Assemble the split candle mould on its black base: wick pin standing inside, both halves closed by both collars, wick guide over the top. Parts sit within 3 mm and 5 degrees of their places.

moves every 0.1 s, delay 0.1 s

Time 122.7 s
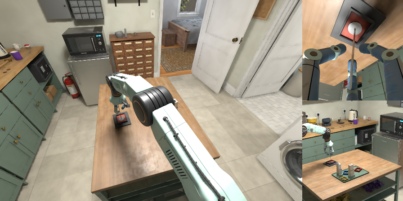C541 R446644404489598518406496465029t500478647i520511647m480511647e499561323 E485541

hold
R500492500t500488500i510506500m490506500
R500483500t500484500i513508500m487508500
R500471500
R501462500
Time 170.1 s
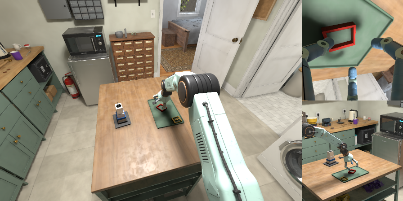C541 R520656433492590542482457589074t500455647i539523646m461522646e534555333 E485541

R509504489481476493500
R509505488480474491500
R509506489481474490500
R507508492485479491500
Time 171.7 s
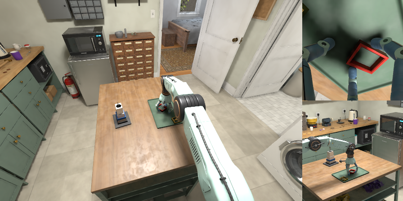C541 R525668426501600500432500574072t500456647i538522646m462522646e535582342 E485541

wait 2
Rt500505500i496498500m504498500
hold
R500500500500500501500t500505499i496498500m504498500
R500500500501500501500t500505500i496498500m504498500
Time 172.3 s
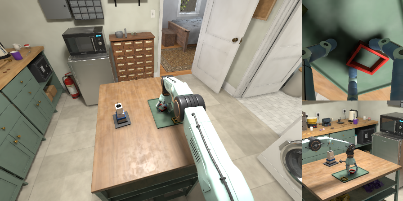C541 R525668426500600500432500574065t500460647i535520646m465520646e535583342 E485541

Rt500505500i496498500m504498500
R500500499501500501500t500504500i501500500m499500500
Rt500505500i501501500m499500500
R500500500501500501500t500505500i501501500
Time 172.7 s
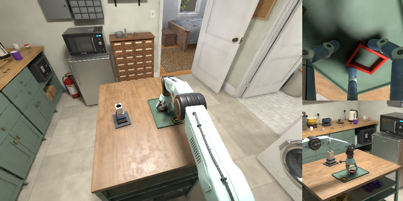C541 R525668426499600502432498574060t500466646i534519646m465519647e535581342 E485541

Rt500505500
R500500500501500501500t500505500
R501501500501500501500t500505500
R501500500501500501500t500505500
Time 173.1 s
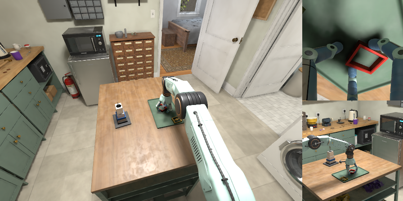C541 R525668426498600503432496574056t500472646i535520646m465520647e535579342 E485541

R500500500501500501500t500505500
R500500500502500501500t500505500
R501500499502500501500t500505500
R501500499501500502500t500505500
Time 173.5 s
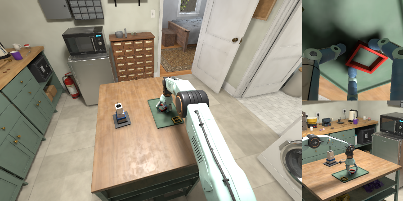C541 R525668426496600505433494574052t500478646i535520646m465520647e536577341 E485541

R500501500501500502500t500505500
Rt500505500
R500501500502500501500t500504500
R500501500502500502500t500505500
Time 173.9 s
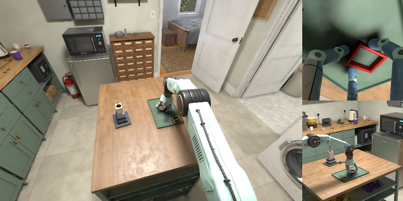C541 R525668426494600507433491573048t500485646i535520646m465520647e536575341 E485541

R500501500502500502500t500504500
R500501500t500504500
R500501500502500502500t500504500
R500501500502500502500t500504500
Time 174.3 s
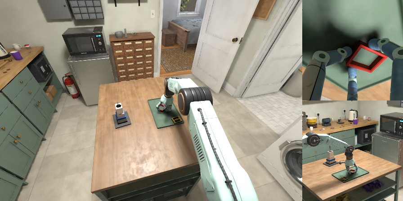C541 R525668426492599509433488573044t500490646i535520646m465520647e537572340 E485541

R500501500502500502500t500504501
Rt500502500m501500500
R500501500501500501500t500503498i492496499m508496499
Rt500508495i485492496m515492496
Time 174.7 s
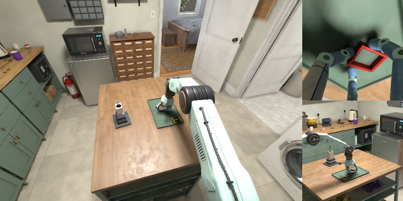C541 R525668426489599512433484573041t500495646i535520646m465520647e538570340 E485541

Rt500511493i481489494m519490494
Rt500510494
Rt500509495i483491495
Ri483492495
R500499500
R500492500
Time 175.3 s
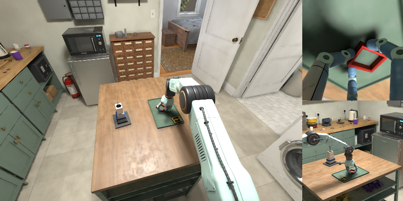C541 R525669425489599512433484573035t500497644i532517646m468518646e538570340 E485541

R500485500
R500482500
R500483500
R500489500
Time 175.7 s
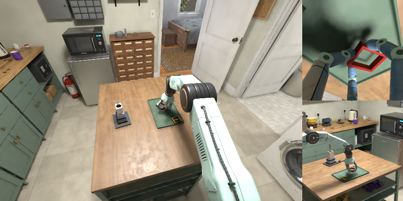C541 R525663425489599512433484573035t500497644i532517646m468518646e538566339 E485541

R500496500
hold
hold
R494497497500501500500
R486492495500502500500
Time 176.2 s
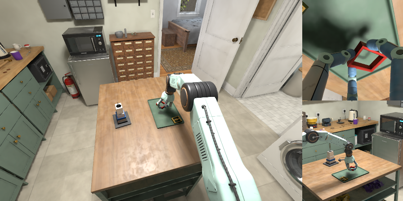C541 R525661426489599512433484573035t500497644i532517646m468518646e538565338 E485541

R477486491500503500500t500507496i482493495
R469482487500504500500
R463478485500505501500
R460476483500506501500
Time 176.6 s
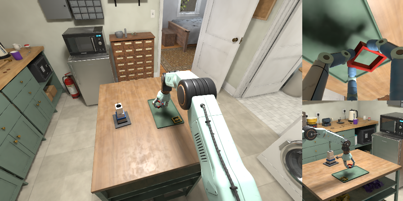C541 R516655422490599513437483576035t500497644i532518646m467517646e533559335 E485541

R458476483500506500500
R457475483500506500500
R457475482500506501500
R458475482500505501500
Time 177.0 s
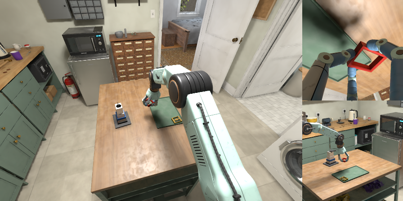C541 R498645415490598514444483581035t500497644i532518646m467517646e525550328 E485541

R457475483500505500500
R457475483500506500500
R457475483500506501500
R457475483500506501500
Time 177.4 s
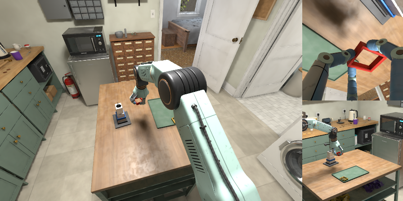C541 R479634408491598516451482585035t500497644i532518646m467517646e517544322 E485541

R457475483500506501500
R459477483500506500500
R462486484500505500500
R467498487500505501500m519493495
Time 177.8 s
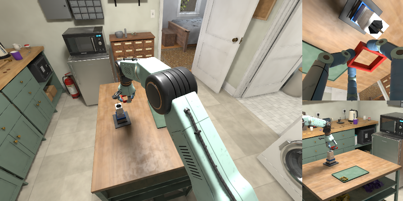C541 R461623400492598517459481589035t500497644i532518646m467517646e508543316 E485541

R476513491501504501500
R485524494
R493525496500501500500
R498518499
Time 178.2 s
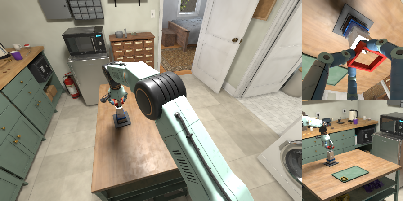C541 R450628396493598518464481591035t500497644i532518646m468517646e503546315 E485541

R500510500
hold
R501500500
Rt500506497m519493494
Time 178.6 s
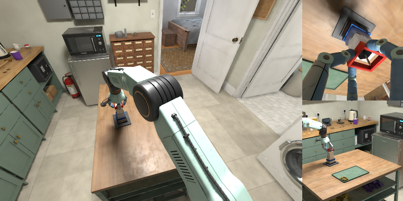C541 R449633396493598518465481592035t500497644i532518646m468517646e502547316 E485541

hold
hold
R499503501501500500500
R499507501
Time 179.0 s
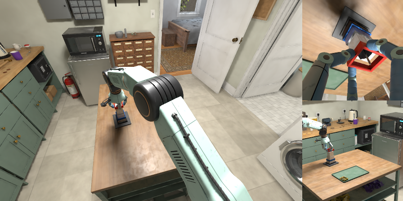C541 R449633396493598518465481592035t500497645i532518646m468517646e502547316 E485541

R499509501501500499500
R500509501
R500513500i482494495
R500519500
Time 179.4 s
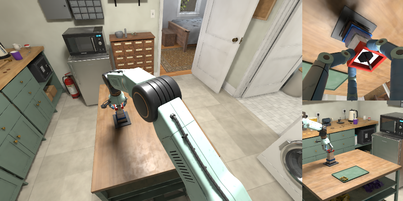C541 R449636396494598519465480591035t500497645i532518646m468517646e501549316 E485541

R500521500
R500520500
R500515500
R500510500
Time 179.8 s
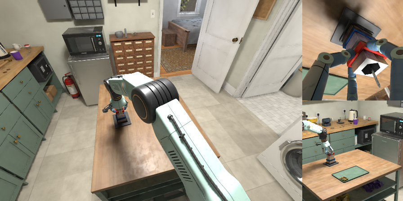C541 R449645396494598519465480591035t500497645i532518646m468517646e500552318 E485541

R500505501
hold
hold
Rt500504498i486495496m514495496
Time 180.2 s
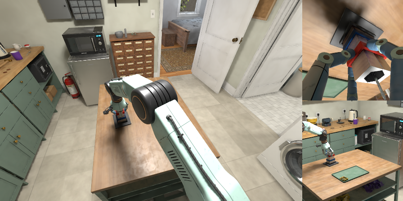C541 R449647396493598519465480591037t500496645i533518646m467517646e500553319 E485541

Rt500501499i495498499m505498499
Rt500499500i501501500m499501500
Rt500497500i503502500m497502500
Rt500495500i504503500m496503500
Rt500473501i514509500m486509500
Rt500462501i517511500m484510500
Rt500470501i511507500m490507500
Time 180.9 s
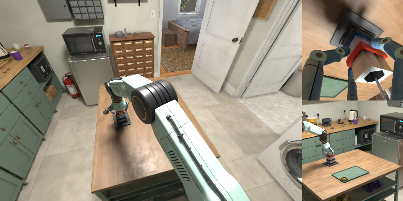C541 R449647396493598519465480591062t500479646i542524647m458523647e500553318 E485541

Rt500484500i501501500m499501500
Ri495497500m505498500
Ri492496500m508496500
Rt500499500i492496500m507496500
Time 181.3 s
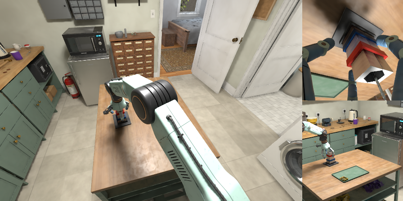C541 R449647396494598519465480591084t500456646i546526646m455526647e500553319 E485541

hold
Ri497498500
hold
Rm501500500
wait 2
R501493498
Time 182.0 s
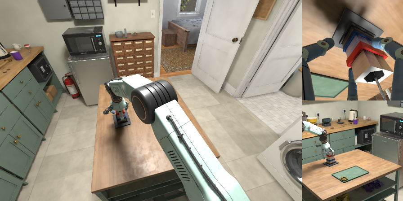C541 R449647396494598519465480591075t500455646i540523646m460523647e500553319 E485541

R502483497
R503471495
R506464493
R514463494500501500500
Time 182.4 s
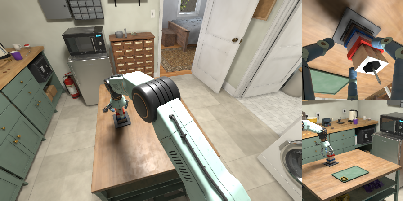C541 R450640395493598519465479591075t500455646i540523646m461523647e501549316 E485541

R524469498500503500500t500504500i496498500m504497500
R535484503499504500500i495497499m505497499
R543500507499505500500i497498500m503498500
R548511511500505500500t500505499i494497499m506497499
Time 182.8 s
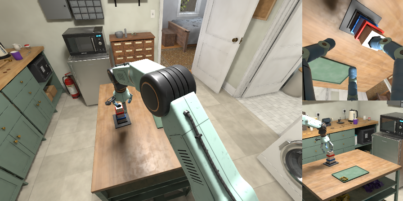C541 R459628394494598520468479592069t500458646i537521646m463521647e508538313 E485541

R549516512500505500500t500501500i499500500m501500500
R548518512500506500500m499500500
R548519512500506499500t500498501i502501501
R548519511500505499500
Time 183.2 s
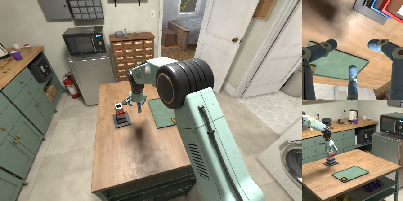C541 R481634399495598520476479595063t500460646i534520646m466520646e517536315 E485541

R548519511500505500500
R548519511500506500500
R548520512500506500500
R547519512500505500500
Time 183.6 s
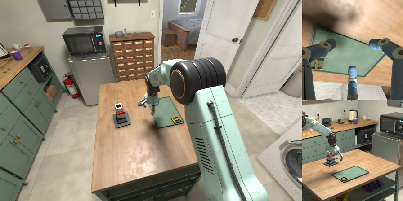C541 R502643403497598520484480597066t500459647i535521647m465520646e525537319 E485541

R548519511500505499500
R548518511501506499500
R547518511501506500500
R544518511500505500500
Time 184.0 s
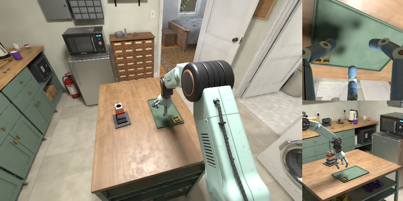C541 R523651408498598520491479597066t500459647i535521647m464520646e534541324 E485541

R537516509500504500500
R524514506
R512513503501502499500
R504508501
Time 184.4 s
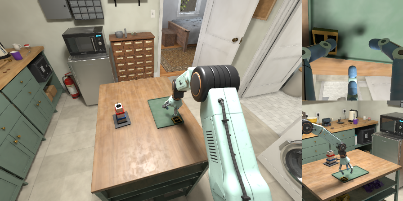C541 R538658412499598520497480598066t500459647i535521647m464520646e541546328 E485541

R501503500
hold
hold
hold
R501506500
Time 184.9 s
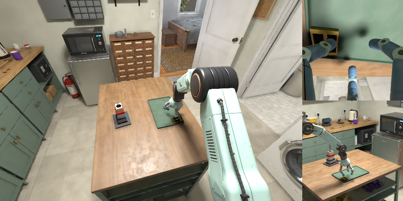C541 R540660412500598521498479598066t500459647i535521647m464520646e542547329 E485541

R501511500
R499512502500501500500
R496508504
R492504506
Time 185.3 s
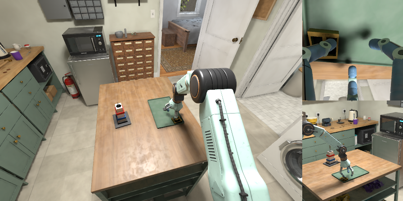C541 R540664412500598521499479598066t500459647i535521647m464520646e542549331 E485541

R489501508
R488500509
R488500509
R491497507
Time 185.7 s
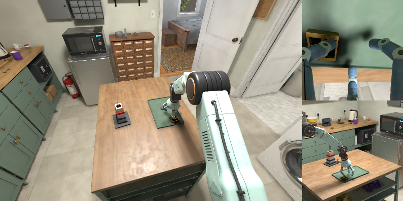C541 R536665416500598521499479598066t500459647i535521647m464520646e539552332 E485541

R494493505
R497488503
R499486501
R500490500
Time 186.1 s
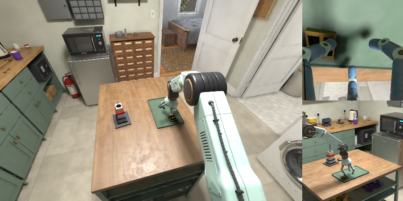C541 R533662418500598521499479598066t500459647i535521647m464520646e538552332 E485541

hold
hold
hold
R499500495498511500500
R499500490496523501500
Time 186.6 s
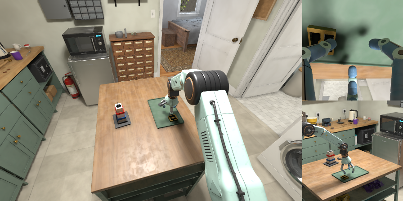C541 R533659418500598521499479598066t500459647i535521647m464520646e538551332 E485541

R498500487495532501500
R498500484494538502500
R498500483494540503500
R498500483494541504500
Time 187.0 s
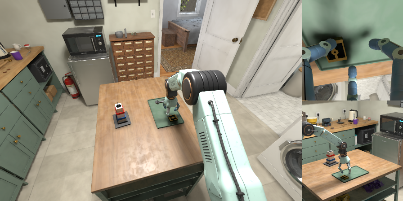C541 R532659412506599513542486590066t500459647i535521647m464520646e536551331 E485541

R498501483495541504500
R499502484496539505500
R499505489497534505500
R500508494497525504500
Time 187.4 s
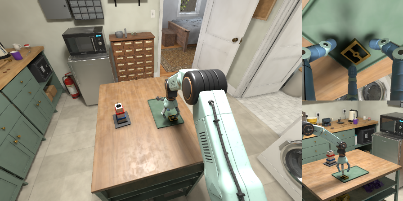C541 R531660405504600503587496550066t500459647i535521647m464520646e537550331 E485541

R500507497498514502500
hold
R500500500
hold
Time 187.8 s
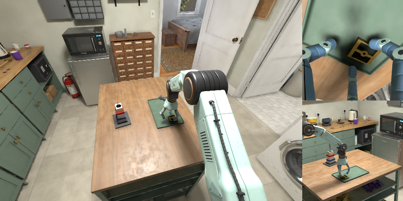C541 R531662403500600500596500528066t500459647i535521647m464520646e537551331 E485541

hold
R500506500
R500512500
R500514500
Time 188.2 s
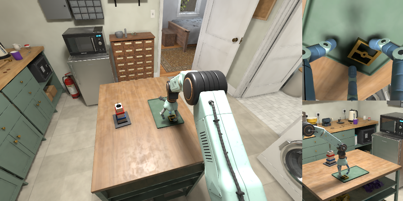C541 R531664403500600500596500528066t500459647i535521647m464520646e537551332 E485541

R501512500
R501507500
R500503500
hold
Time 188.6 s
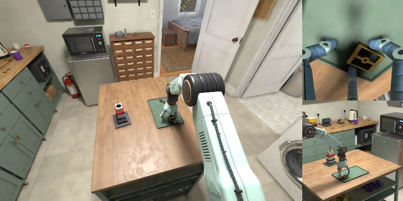C541 R531668403500600500596500528066t500459647i535521647m464520646e537554333 E485541

hold
Rt500506500i496497500m504498500
hold
R500500500501500499500t500506500i495497500m504498500
Rt500506500i495497500m504498500
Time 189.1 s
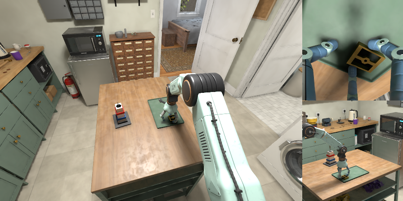C541 R531668403500600500596500528059t500463647i533519647m467519646e537554333 E485541

R500500500500500499500t500506500i495498500m504498500
Rt500506500i499500500m500501500
R500500500500500499500t500506500i500501500m500501500
R499500500501500498500t500506500
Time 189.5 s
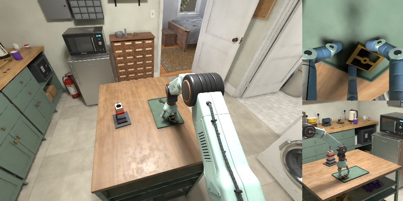C541 R531668403502600500596498528051t500470647i530517647m469517647e537554333 E485541

Rt500506500
R500500500500500499500t500506500
R500501500500500498500t500506500
R500501500501500498500t500506500
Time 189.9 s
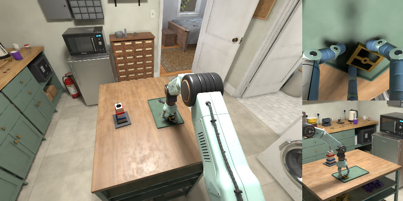C541 R531668403504600501596496528047t500478647i531518647m468518647e536554333 E485541

R500500499501500498500t500506500
R500501499500500498500t500506500
R499501500500500498500t500506500
R500501500501500498500t500506500
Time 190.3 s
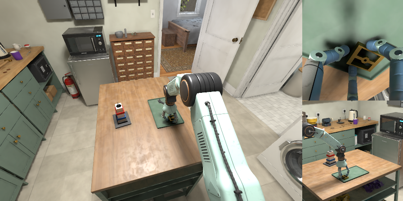C541 R531668403507600502596493528042t500486647i531518647m468518647e535554333 E485541

R500501500501500498500t500505500
R500501500501500498500t500505500
R500501501501500497500t500502500i498499500m501499500
Rt500504497i491495497m508495498
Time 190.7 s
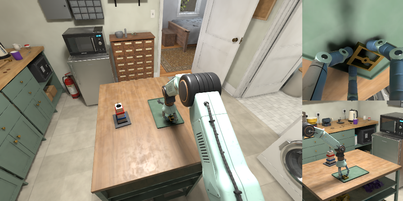C541 R531668403509600503596490528038t500492647i531518647m468519647e534553332 E485541

R500502500500500498500t500508495i485491495m514492496
R500501500501500497500t500511493i482490493m518490494
hold
Rm517492494
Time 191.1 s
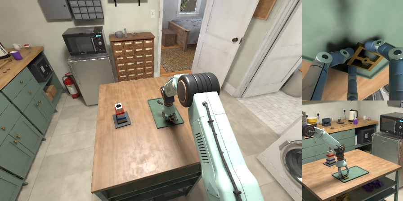C541 R531669403513599504595486528033t500494645i529516646m470517646e533554332 E485541

Rt500509495i483492494
hold
hold
R500492500
R500485500
